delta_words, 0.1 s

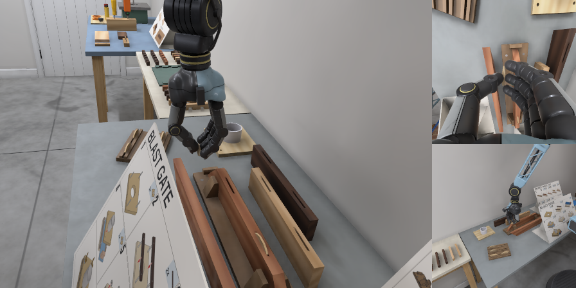R -9 371 642, 9 100 2, 98 -9 18, 1, tips 0 -13 176, 30 10 178, 0 12 178, -30 8 177. Camera 1305, 4 50 86, 100 -8 0

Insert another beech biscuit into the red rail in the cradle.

R right 39 up 5 near 37 ccw 3 close 1t500501499i500500500m500497499r500500501
